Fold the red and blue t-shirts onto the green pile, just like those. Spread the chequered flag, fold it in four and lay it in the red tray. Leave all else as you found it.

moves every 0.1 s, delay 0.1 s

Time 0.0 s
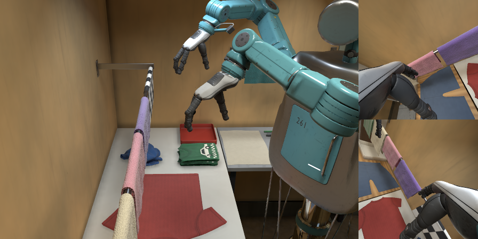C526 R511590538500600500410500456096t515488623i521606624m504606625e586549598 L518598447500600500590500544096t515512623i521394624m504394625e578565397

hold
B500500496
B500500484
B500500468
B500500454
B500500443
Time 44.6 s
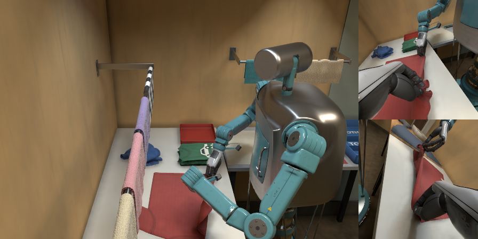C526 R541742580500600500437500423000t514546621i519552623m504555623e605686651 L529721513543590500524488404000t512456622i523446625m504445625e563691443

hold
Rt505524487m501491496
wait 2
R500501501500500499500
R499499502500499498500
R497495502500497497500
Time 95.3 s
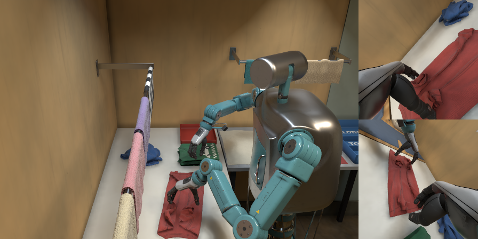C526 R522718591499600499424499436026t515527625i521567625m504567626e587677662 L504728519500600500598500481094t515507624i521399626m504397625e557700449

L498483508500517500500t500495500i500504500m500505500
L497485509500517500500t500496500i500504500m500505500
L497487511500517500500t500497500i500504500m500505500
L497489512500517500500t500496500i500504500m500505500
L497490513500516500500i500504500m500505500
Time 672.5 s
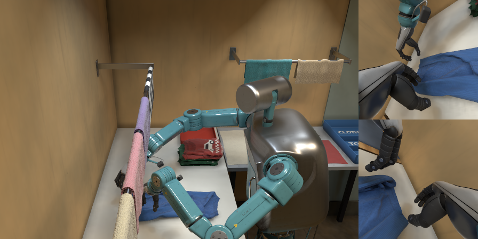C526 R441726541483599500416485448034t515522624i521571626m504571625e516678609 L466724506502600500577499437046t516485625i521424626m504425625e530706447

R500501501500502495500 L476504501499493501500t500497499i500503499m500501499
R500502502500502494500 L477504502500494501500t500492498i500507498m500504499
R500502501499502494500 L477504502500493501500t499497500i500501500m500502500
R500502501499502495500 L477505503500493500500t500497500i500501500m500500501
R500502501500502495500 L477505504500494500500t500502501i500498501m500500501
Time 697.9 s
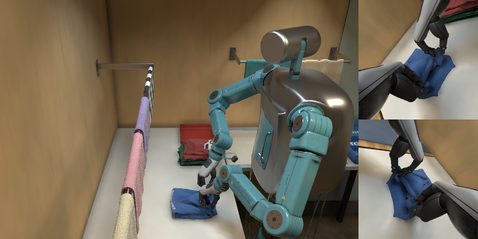C526 R533732546515599500411513455000t516542622i521557624m504554623e549660628 L533732515514599500589487457000t515458623i522445625m505444624e578679437

R502508500 L502508500
R501505500 L501505500
R501503500 L501503500
hold
R500500500
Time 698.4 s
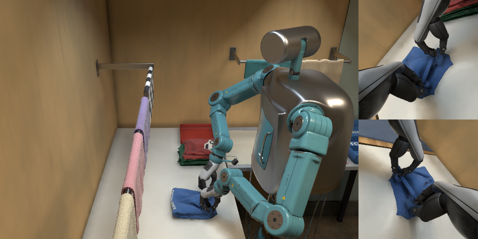C526 R534735546515599500412514455000t516542622i521557624m504554623e550662627 L534735515515599501589487457000t515458623i522445625m505444624e578679437

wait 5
Rt501513495i500489496 L501500500t502487495i499512496m500503499
R501500500t501512495i500490496m501498499 Lt501489496i499510496
R502500501t501508498i499493498m501500500 L502500499t501493498i499507497m500501500
R503500501t500498500i499499499m500504501 L502500499499500499500t500501500i499500499m500498501
Rt499491502i500504501m500507502 L503500499t500509501i499494500m500494501
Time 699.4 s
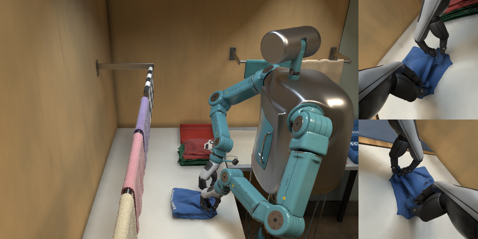C526 R534735546515599500412514455000t516542623i521557625m505555624e550662627 L534735515515599500589486457000t515458623i522445625m504444624e579679437

R502500501 Lt500508501i499496500m500496501
R503500501t500490502i500506501m500506501 L503500499t500510502i500493501m500493501
R504499501t500495500i500503500m500502500 L504500499t500505501i500496501m500497501
R506499502t500494500i500506500m500505500 L506499498t500506500i500494500m500494500
R509498502t500499500i500501500m500502500 L509498498t500501500i500499500m500499500
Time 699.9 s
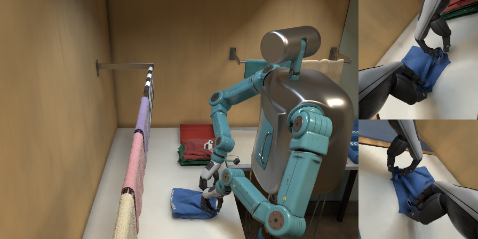C526 R536735547515599500412514455018t515530624i521563625m504563625e551662628 L536735514516599500589485457018t515470625i521436626m504436626e580679436

R512497502t500495500i500505500m500505500e501500503 L512497499t500505500i500496500m500496500
R513496501t500498500i500502500m500502500e501500502 L514496499t500502500i500498500m500498500
R509493501500500501500t500496500i500504500m500504500e501499502 L509493499500501501500t500504500i500496500m500496500
R503490501500500502500i500502500m500502500 L503490499500501503500t500501500i500499500m500499500
R498486500500500503500t500497500i500502500m500502500 L498486500500500503500t500503500i500497500m500498500
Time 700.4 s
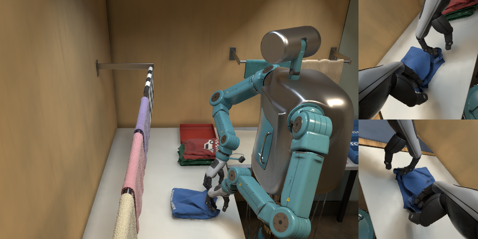C526 R541732548514599500411513455027t515526624i521568625m504568625e552662629 L541733513515599500589487456027t515474625i521432626m504432625e582679434

R496483500500500503500i500502500m500502500 L496483500500500503500i500498500
R495483500500500503500 L495483500500500504500m500498500
R495486500500500503500 L495486499
R494490500500500503500 L494490499500500502500
R493493500500501502500t500499500 L493493500500500502500t500501500i500499500
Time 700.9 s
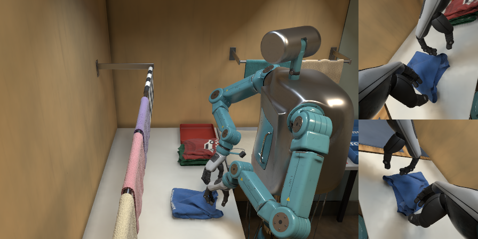C526 R538725548509600500411508455031t515524624i521570625m504570625e551660631 L539725513509600500590492457031t515476624i521430626m504430625e581678433

R491494500 L491494501500499502500
R490494500500500501500 L490494501500499502500
R489495500500500502500 L489495500
R488495500e495494499 L488495499500500501500m500499500
R487495500500500502500e494493499 L486495499500500502500
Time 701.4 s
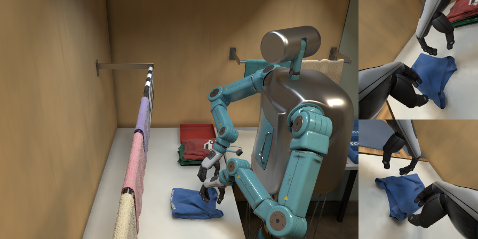C526 R533722548506600500410505456032t515523624i521570625m504570625e550658631 L534722513506600500590494457032t515477624i521429626m504430625e579677434

R485496500e495494499 L485496500
R484497499500501501500e496495499 L484496500500500501500
R483496499500501502500i500501500m500501500e496495499 L483496500500500502500
R482496500e496494499 L482497500500499502500
R481498500500500502500e496495499 L481498500
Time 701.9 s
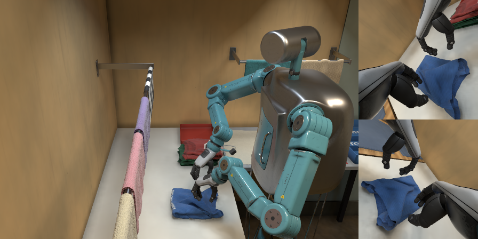C526 R525720547503600500410503457033t515523624i521571625m504571625e547655630 L525720513503600500590497457033t515477624i521429626m504429626e575676435

R480498500 L480498500500500501500
R480499500 L481499499500500502500
R483499499500500501500 L483499499
R486499499 L486499500
R489499500 L489499500500500501500
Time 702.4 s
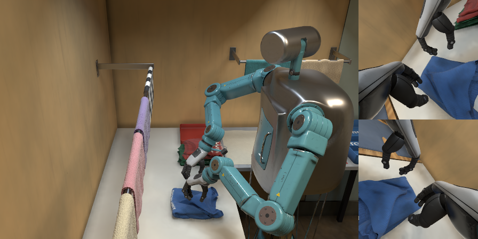C526 R515719547501600500410501457033t515523624i521571625m504571625e545653629 L516719513501600500591499458033t515477624i521429626m504429626e571675437

R492500500500500501500 L492500500
L496500500
hold
hold
R497500500 L497500500
R493500500 L493501501e495497501
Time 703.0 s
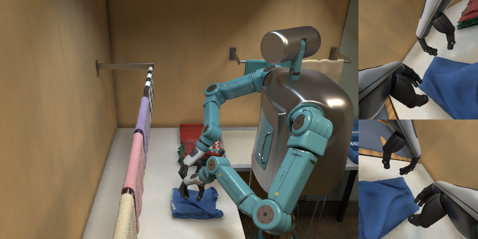C526 R512719547500600500410500457033t515523624i521571625m504571625e545652629 L513719513500600500591500458033t515477624i521429626m504429626e569675438

R488501499 L489501502
R485502499 L485502502
R482503499499501500500 L482503502
R480504499 L480504502
R480506499e495497492 L480506502
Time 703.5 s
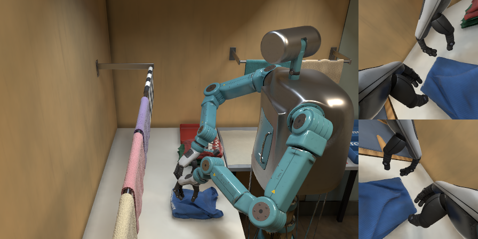C526 R506720547500600500410500457033t515523624i521571625m504571625e544652627 L506720514500600500591500458033t515477624i521429626m504429626e565674440

R482507499 L481507501
R484509499 L483509500
R486511499 L486511500
R487514500 L487514500500499501500
R488517500 L488517500
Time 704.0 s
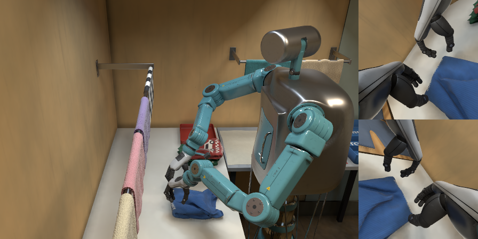C526 R497724547500600499409500458033t515523624i521571625m504571625e542652623 L497724515501600500591499458033t515477624i521429626m504429626e562674445

R491518500 L491518500
R493516500 L493516500
R496512500 L495512500
R498509500 L497508500
hold
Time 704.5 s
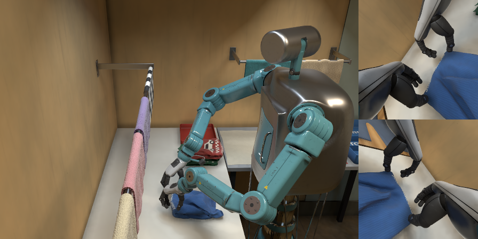C526 R492732546500600499410500457033t515523624i521571625m504571625e542655619 L492732515500600500591500459033t515477624i521429626m504429626e561675449

R499501500 L500502500
hold
hold
R500500500
R500501500 L500501500
R500504500 L500503500
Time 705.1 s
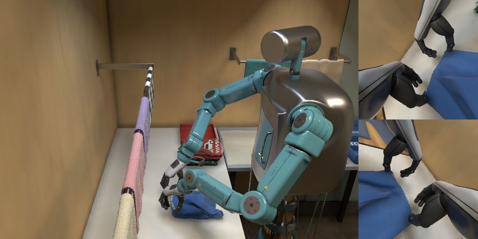C526 R492733547500600499409500458033t515523624i521571625m504571625e542656618 L492733515500600500591500459033t515477624i521429626m504429626e561676449

R500506500 L500505500
R501506500 L500506500
R501506500 L500506500
R500506500 L500506500
R500506500501500501500 L500506500
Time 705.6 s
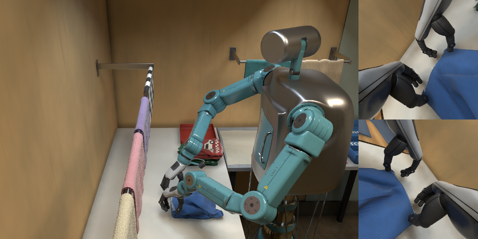C526 R492736547500600499409500458033t515523624i521571625m504571625e543657618 L492736514500600500591500459033t515477624i521429626m504429626e561676450

R500506500e499500497 L500506500
R500506500 L500506500501501500500
R499505500 L500506500
R500506500 L500506500
R500506500 L500506500t501501500
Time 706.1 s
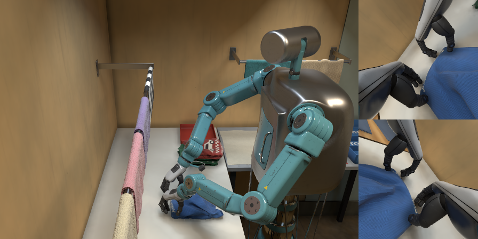C526 R492739547499600500409500458033t515523624i521571625m504571625e543658616 L492739514500600500591500458033t515477624i521429626m504429626e562677450

R500506500t500499500 L499506500
R500506500 L499506499
R500507500t501499500 L500506500
R500500500 L500500500
hold
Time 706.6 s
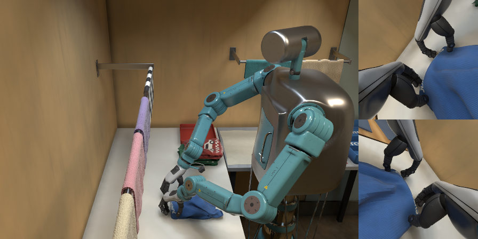C526 R492741546499600500409500458034t514522624i521571625m504571625e543659615 L492741515500600500591500458033t515478624i521429626m504429626e562677451

Lt500501500
Rt501500501
hold
hold
hold
R501502501 L501501499
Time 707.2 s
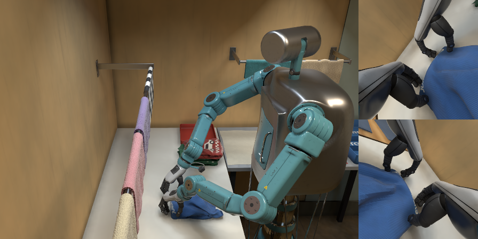C526 R492740546499600500409500457034t515522625i521571625m504571625e543659615 L492741515500600500591500458034t515478624i521429626m504429626e562677451

L501502499
R502503501 Lt499500501
Rt501502500i500499500 L501502500t499497501i500502500m500503500
Rt501506499i500497500m500498500 Lt500497499i500504499m500502499
Rt500501500m500497500 L501503499t500499500i500501500m500501500
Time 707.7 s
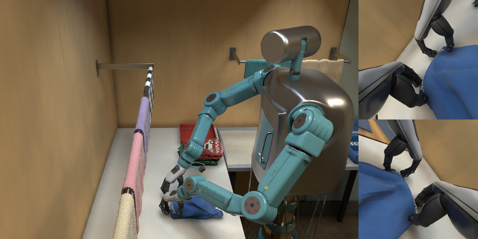C526 R492740547499600500410500457032t515524625i521571625m504571625e544659616 L492741515500600500591500458031t515476625i521430626m504430625e562678451

R501503500t500505499i500497499m500498499 Lt500499500i500501500m500501500
Rt501511498i500494499m500497499 Lt500497500i500503500m500503500
R501503501t502518495i499490497m500495498 L500502499t501495499i500504499m500502499
Rt503522493i499487496m500494498 Lt501485496i500510497m500505498
Rt502515495m500494499 Lt502478494i499513496m500507498
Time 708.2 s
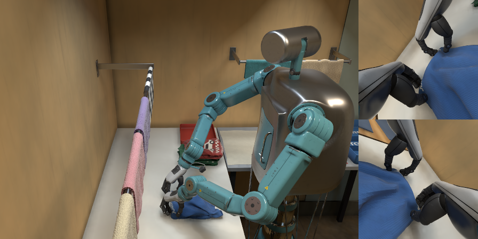C526 R493741547500600500409500457012t516537622i521561623m504566624e544660616 L493741514500600500591500458024t515473624i521435625m504433625e563678451

Rt501506498i500496499m500497500 L500502500t502483495
R500501500t500502500i500497500 Lt501490497
R500502500t500499501i500499501m500500501 L500502500t500497500i500503500
Rt499497502i500500501 Lt500501501i500501501m500500501
R500503500t499496502i500501501m500500501 L500502500t500503501i500500501
Rt499495502 Lt499504502
Lm500500501
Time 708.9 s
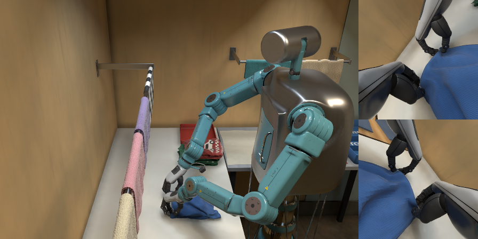C526 R493741547499600500409499458007t516540622i521561625m504563625e544660616 L493741514500600501591501458006t516461622i520441624m504439624e563678451

R501503501t500494502 L501503500t500504502i501499501
Ri500498500m500497500 L501503499t499505502m500501501
R502503501t500498501m500499500 Lt500500501i500501500m500501500
Rt500506499i500493498m500497499 L502503499t501493498i499506498m500503499
Rt501512496i500490496m500495498 Lt501490497i499508497m500504498
R501503501t501514495i500488496m500494498 Lt501488496i500510497m500505498
R501503501t502515494i499487496m500494498 Lt502484493i500513495m500505498
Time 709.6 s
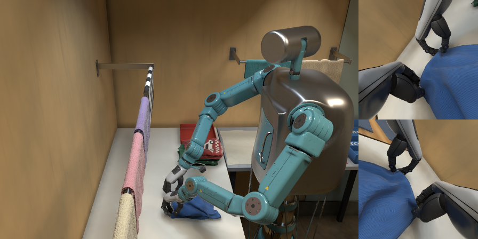C526 R493741547499600500409499458003t516542622i521559625m504561625e544660616 L493741514500600501591501458003t516459622i520441625m504441624e563678451

Ri499487495 L501503499t502484493m500505498
R502503501t502515494i499486495m500494498 Li499513495
L501502499
R502503501t502516493m501493497 Lt501484494
L502503499m500504499
R502503501i499485494 Lt502484493i499514495
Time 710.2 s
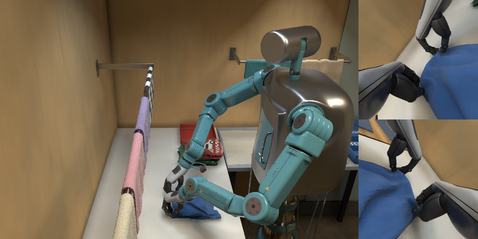C526 R494741547499600500409499458002t516543622i521559625m504559625e544660616 L493741514500600501591501458000t516457622i521442625m504444623e563678450

Lt502484493
Li499515494m501505498
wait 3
R501502501 L502502499
R502501501 L502501499499500499500
R502499502 L502499500
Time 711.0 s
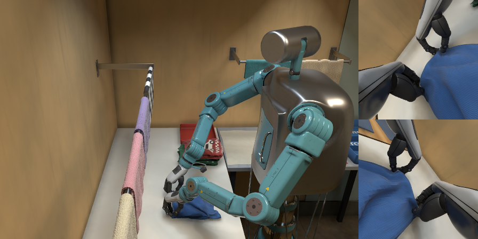C526 R494741547499600500409499458002t516543622i520559625m505559624e544660617 L494741514500600500591500458000t516457622i521442625m505444624e564678450

R501497502500500499500 L502496500i499515494
R501494501 L502493500
R501492500 L502492500t502483493
R502491500 L502491500
R502491500500499499500 L502490500500499499500
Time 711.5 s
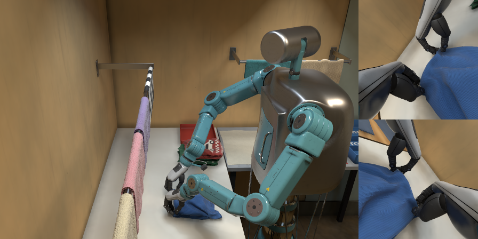C526 R495738547500600500409500458002t516543622i520559625m505559624e544659618 L495738514500600500591500458000t516457622i521442625m505445624e564678449

R502491501 L503489500
R502491501 L503490500i499516494
R502490500 L503491500
R503490500 L502490500
R503491500 L502490500m500505498
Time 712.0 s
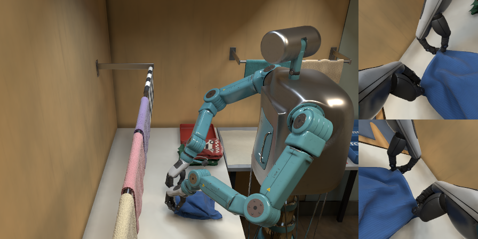C526 R496733547501600500410501457002t516543622i520559625m505559624e543657621 L496733514501600500591499459000t516457623i520442625m505445624e564677447

R503491500 L503491500
R502492500 L502493500
R502494500 L502494500
R501496500 L501495500
R501496500
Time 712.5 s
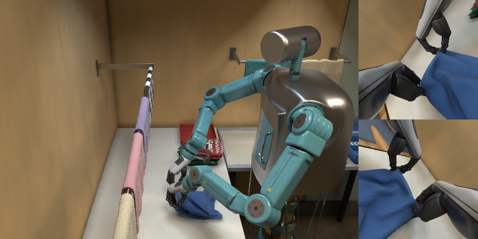C526 R497729548501600500410501457002t516543622i520559625m505559624e543655622 L498729514501600500591499459000t516457623i520442625m504446624e564676446

L500498500
hold
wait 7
R500499500 L501499500
R501497500 L501497500
R502493500 L502494499
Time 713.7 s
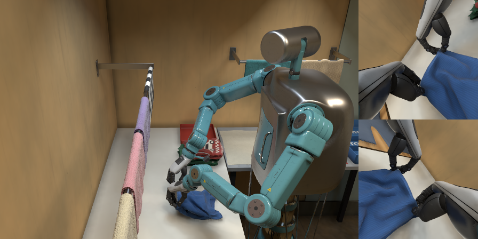C526 R498728547501600500410501457002t516543622i520559625m505559624e543654623 L498728514501600500591499459000t516457623i520442625m504446624e564676445

R503491500e498494503 L503491499
R504489500e498493504 L504488500
R505487501e498493504 L504487500i500516494
R505485501500501500500e498493505 L505486500500501501500
R505485500 L505485500t502482492
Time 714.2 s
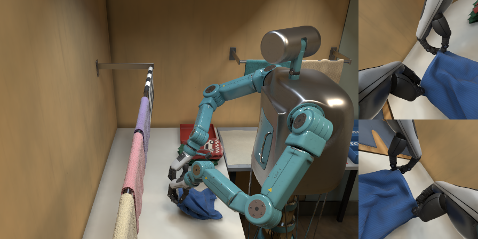C526 R499723548501600500410501457002t516542622i520559625m505559624e542652625 L499723514501600500591499459000t516457623i521442625m504446624e564675444

R505485499 L505485500
R505485500500500501500 L505484500
R505485501 L506485500
R506485500 L506485500
R506485499 L506485499
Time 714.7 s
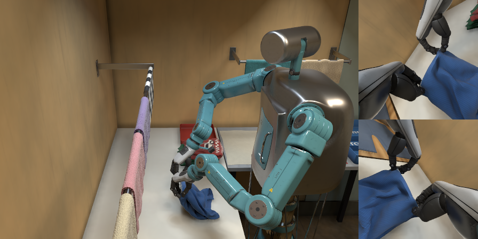C526 R502714548499600500410499457002t516542622i520559625m505559624e542648628 L503715514500600500591500458000t516457623i522442625m504446624e563673441

R506485500 L505485499
R505485501 L506485500500500501500
R506485501500500501500 L506485501
R506485500500500502500 L506485500499500502500
R506485500e498491502 L506485500e497494496
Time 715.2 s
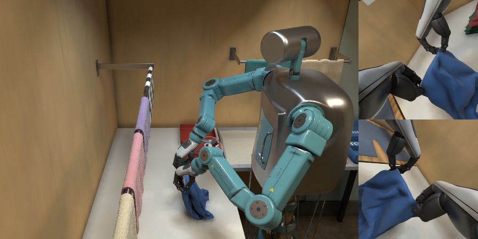C526 R505707548499600500410499457002t516542622i520559625m505559624e542646629 L505707514499600500591501458000t516457623i522442625m504446624e563672440

R506485500501500502500 L506485500500500501500
R506485500 L506485500500500501500
R506485500500500501500 L506486500500500502500
R506485500500500501500 L506485500
R506486501500500502500 L506485500500500501500
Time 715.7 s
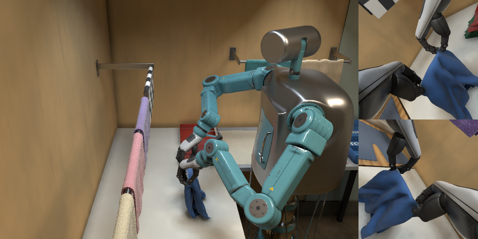C526 R508699547496600500410496457002t516543622i520559625m505559624e541642630 L508700514496600499591504458000t516457623i522442626m504446624e562670439

R506486500 L506486500500500501500
R505488500500500501500 L505488500500500501500
R504490500500500501500 L504490500500500501500
R503493500 L503493500
R502496500 L502496500
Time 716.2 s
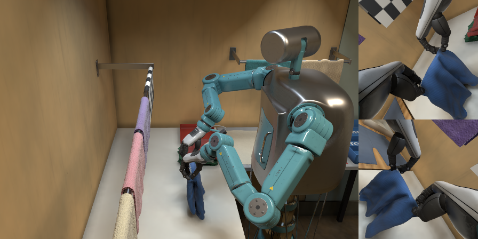C526 R511692548493600500410494457002t516543622i520559625m505559624e541640632 L511692514493600500591506458000t516457623i522442626m504446624e561669438

R502498500 L501498500
R501499500
hold
hold
hold
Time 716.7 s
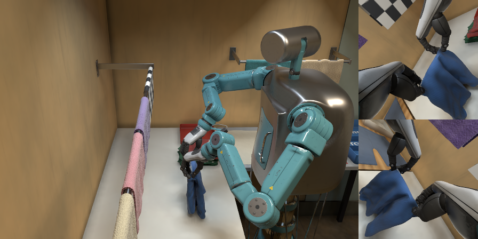C526 R511692548493600500410494457002t516543622i520559625m505559624e541640632 L512692514493600500591506458000t516457623i522442626m504446624e561669438

L500500500500500501500
hold
hold
hold
hold
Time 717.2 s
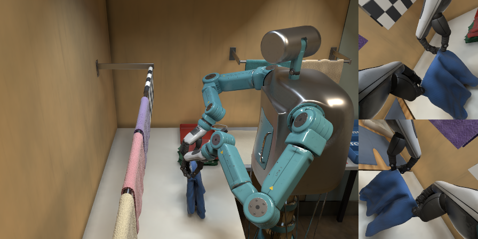C526 R511692548493600500410494457002t516543622i520559625m505559624e541640632 L511692514492600500591507458000t516457623i522442626m504446624e561669438

Re505514500
Re511530500
Re516537498
R500500500e517537495
Re518537492
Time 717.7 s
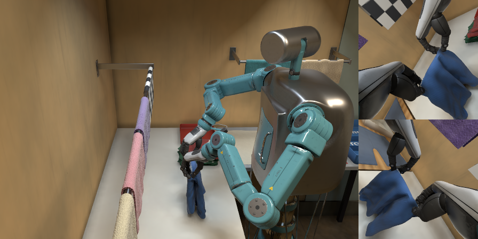C526 R511692548493600500410494457002t516543622i520559625m505559624e545649631 L511692514493600500591507458000t516457623i522442626m504446624e561669438

Re519537490
Re520535487
Re522534484
Re523533481
R500500500e523531478
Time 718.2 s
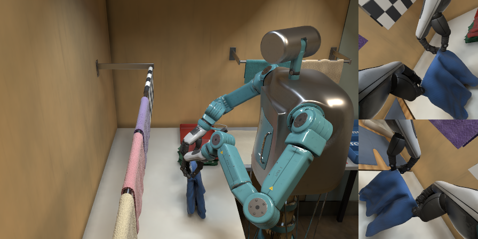C526 R511691548493600500410494457002t516543622i520559625m505559624e555668625 L511692514492600500591507458000t516457623i522442626m504446624e561669438

Re521527478
hold
hold
hold
hold
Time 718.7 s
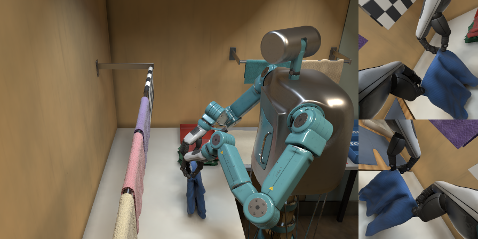C526 R511692548493600500410494457002t516543622i520559625m505559624e563678618 L512692514493600500591507458000t516457623i522442626m504446624e561669438

R500499500e503501498 L500499500
R500494500e506499495 L500494500e504498502
R500486500e507492493 L501486500e507494505
R501478500e507485493 L501478500e508489507
R501473500e506481493 L500473499e506485508
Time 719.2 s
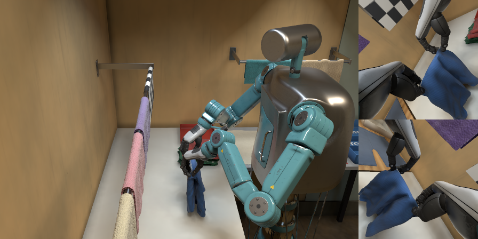C526 R511689548493600500410494457002t516543622i520559625m505559624e564677616 L512689514493600500591507458000t516457623i522442626m504446624e562668439

R500473500e504480493 L500473499e505483507
R500477500e505481495 L500477500e505483506
R500479500e506481496 L500479500e505483505
R500479500e505481496 L500479500e505483505
R500480500e505481496 L500480500e506484505
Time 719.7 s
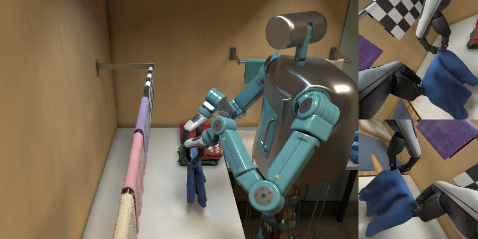C526 R511676548493600500410494457002t516543622i520559625m505559624e567667612 L512676514493600500591507458000t516457623i522442626m504446624e565659443

R500482500e507482496 L500482500e507485505
R500486500e509484497 L499486500e509486505
Re507492497 Le507494505
hold
R499501500
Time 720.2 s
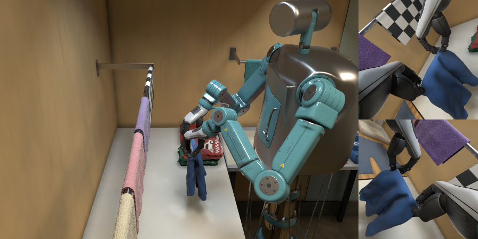C526 R512668548493600500410494457002t516543622i520559625m505559624e570658610 L512668514493600500591507458000t516457623i522442626m504446624e568652445

hold
hold
hold
hold
B500500498
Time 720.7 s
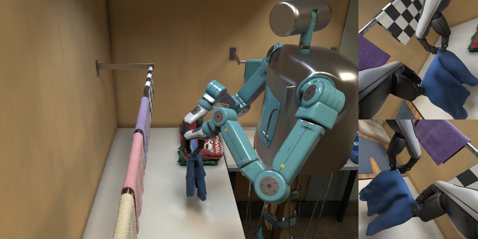C526 R511668548493600500410494457002t516543622i520559625m505559624e570659610 L512668514493600500591507458000t516457623i522442626m504446624e568653446

B500500491
B500500479
B500500465
B500500453
B500500444
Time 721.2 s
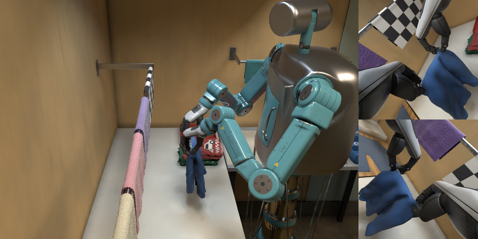C526 R512668554493600501407494463002t516542622i520559625m505559624e575659613 L510668520492600500588507453000t516457623i522442626m504446624e563653449

B500500436
B500500430
B500500426
B500500424
Rt502516493 B500500425
